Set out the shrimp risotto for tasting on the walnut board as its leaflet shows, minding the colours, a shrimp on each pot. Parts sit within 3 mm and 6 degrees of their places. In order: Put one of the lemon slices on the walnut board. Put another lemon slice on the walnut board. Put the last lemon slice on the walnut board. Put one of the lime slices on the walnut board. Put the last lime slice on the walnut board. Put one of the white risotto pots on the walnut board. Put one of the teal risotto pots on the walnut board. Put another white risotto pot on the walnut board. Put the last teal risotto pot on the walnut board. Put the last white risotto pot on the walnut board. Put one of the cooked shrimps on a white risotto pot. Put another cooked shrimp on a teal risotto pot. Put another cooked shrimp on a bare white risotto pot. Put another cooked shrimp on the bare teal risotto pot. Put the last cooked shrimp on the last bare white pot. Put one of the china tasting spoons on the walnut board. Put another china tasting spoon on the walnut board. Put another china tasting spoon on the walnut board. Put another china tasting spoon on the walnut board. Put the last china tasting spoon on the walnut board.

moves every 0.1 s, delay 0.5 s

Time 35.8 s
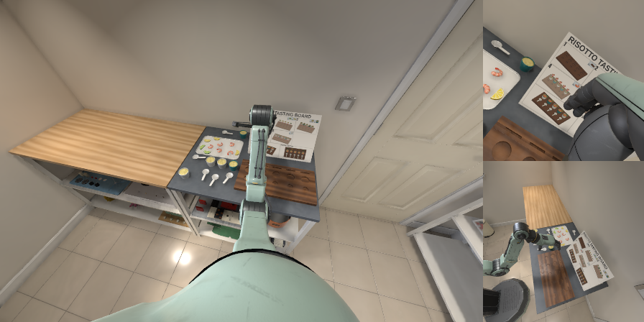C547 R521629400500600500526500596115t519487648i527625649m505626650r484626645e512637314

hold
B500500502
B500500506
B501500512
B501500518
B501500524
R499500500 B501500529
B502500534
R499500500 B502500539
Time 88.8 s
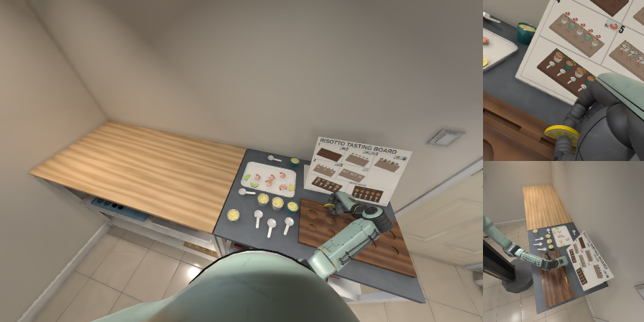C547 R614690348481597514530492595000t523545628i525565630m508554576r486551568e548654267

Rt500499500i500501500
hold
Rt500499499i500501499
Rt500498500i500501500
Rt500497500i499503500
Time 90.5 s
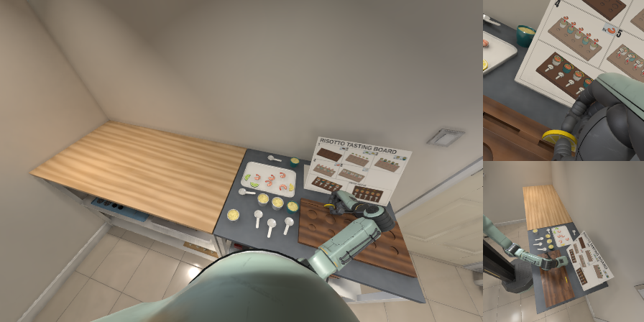C547 R614688348481597514530492595001t522542629i524571631m508552588r486548578e548653268

hold
Rt500504500i501495500
Rt500500499i500499499
Rt501502498i501497498m500501498r500501498
Rt501505496i501495496m500500496r500500496
Ri501495497
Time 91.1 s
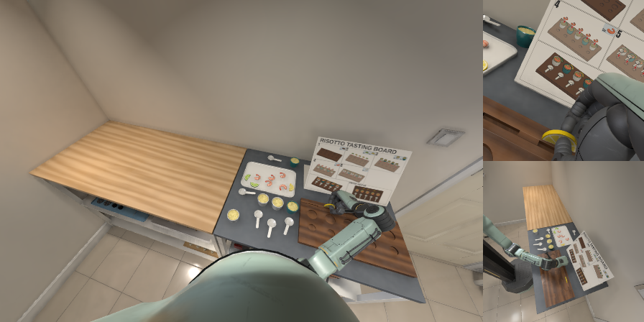C547 R614688348481597514530492595000t522544629i524569631m508552589r486548580e548653268

R500496500m500500496r500500496
R501489499m500500496r500500497
R510487495500502500500r500500497
R524492488500505500500m500500496r500501497
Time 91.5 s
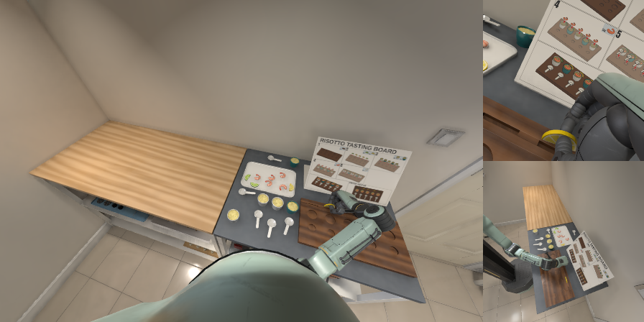C547 R614688348481597514530492595000t522545629i525567631m508552589r486548579e548653268

R534498483501507500500
R537500482501508500500m501500496r500501497
R530502485500507500500
R519506490500505499500m500501497r500501497
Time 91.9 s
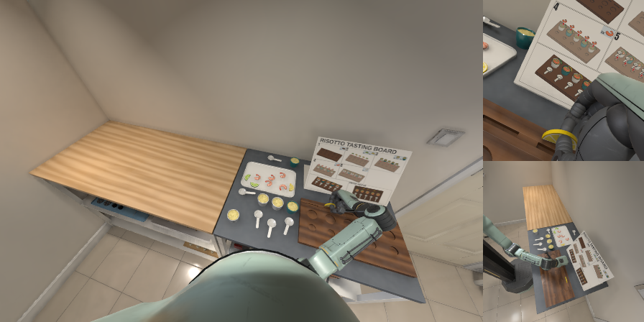C547 R614686348481597514530492595000t523546628i525566630m508552584r486549574e549653268

R510506495
R503503498500501499500
Rm500501499r500501499
hold
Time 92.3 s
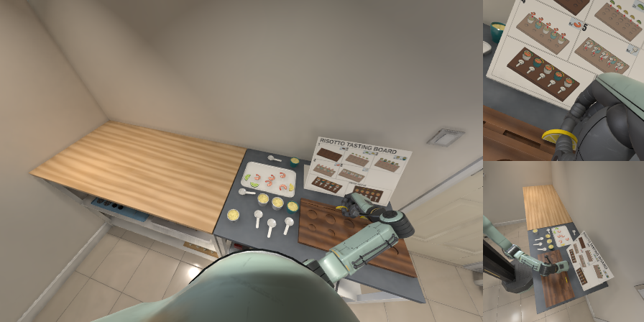C547 R626684343482597516537491592000t523546628i525566630m508552580r486549571e555650266

R500500500
R500502500499500498500
R499504500497500495500
R499505500497501494500
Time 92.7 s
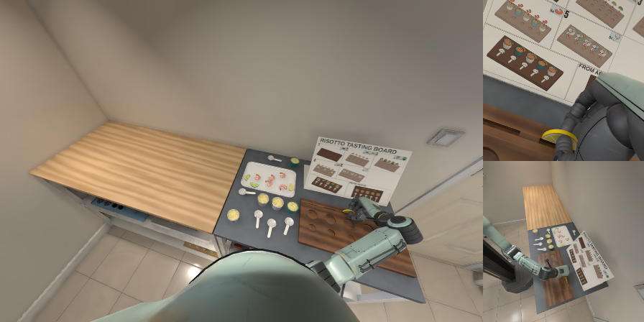C547 R633686339483597518543491590000t523546628i525566630m508553577r486551568e557649265

R499504501
R500503501
R500504500
R500504500
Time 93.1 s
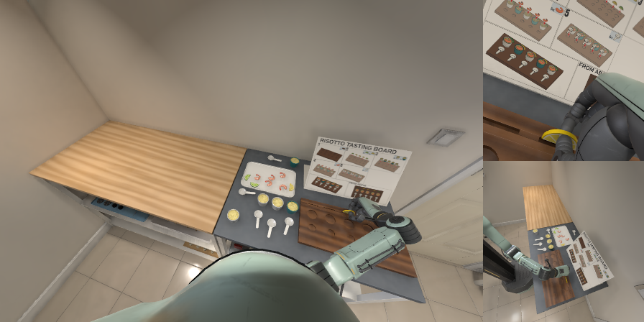C547 R634686339486598517543491590000t523546628i525566630m508554576r486551567e556649265

R500503500
R500502500
hold
hold
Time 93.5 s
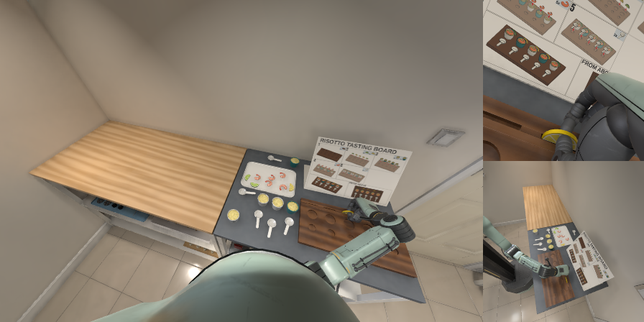C547 R634688339490598515543491590000t523546628i525566630m508554576r486551567e554651265

hold
Rt500502499i500498499
Rt499500500i500499500
Rt500499500i500501500
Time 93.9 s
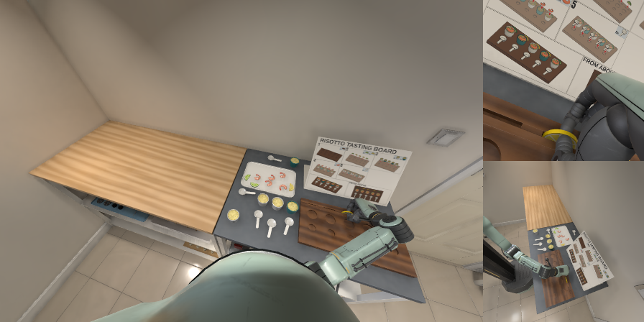C547 R634690339490598515543491590000t523546628i525566630m508554576r486551567e554651265

hold
Rt501499500i500501500
Rt500499500i500502500
Rt500496500i499505500
hold
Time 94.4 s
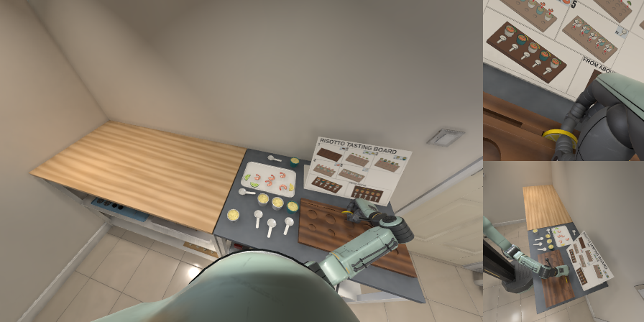C547 R634690339490598515543491590000t522545628i525566630m508554576r486551567e554651265

Rm500499505r500498504
Rm500500507r500497507
Rm500500507r500498509
Rm500500507r500499507
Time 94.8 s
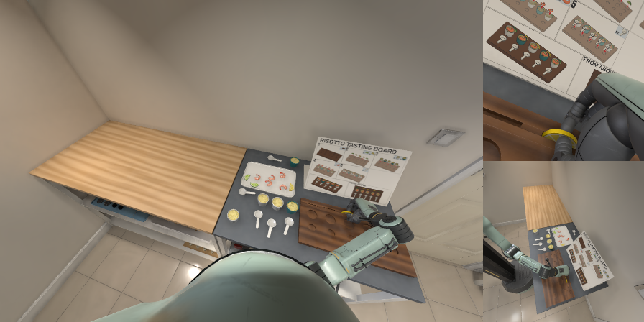C547 R634690339490598515543491590000t523544628i525568630m508554576r486551567e554651265

Rt500499500m500500503r500500505
Rm500500503
Rm500500502r500500502
R495495502499499500500t500496500i500504500
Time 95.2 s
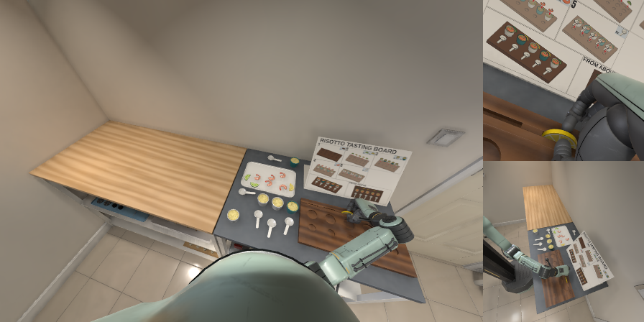C547 R634690339490598515543491590003t522541628i524573630m508553580r486549571e554651265

R487487507499498501500t500493501i499507500m500500502
R476486514498496502500t500492501i499507500
R464491522496494502500t500495500i499505500m500499502
R456495526495493502500t500498500
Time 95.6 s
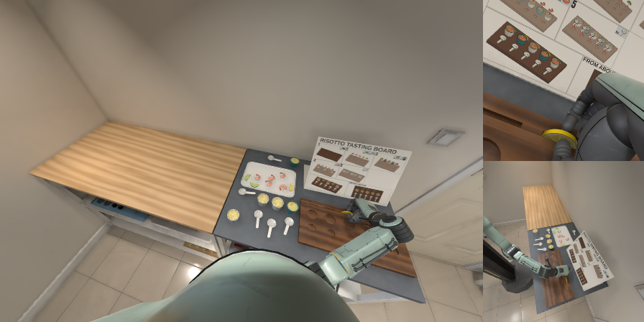C547 R634690339490598515543491590004t522540628i524573630m508553586r486548579e554651265

R454496527495493502500
R454496527495493503500
R454496527495492503500
R455496527495492502500
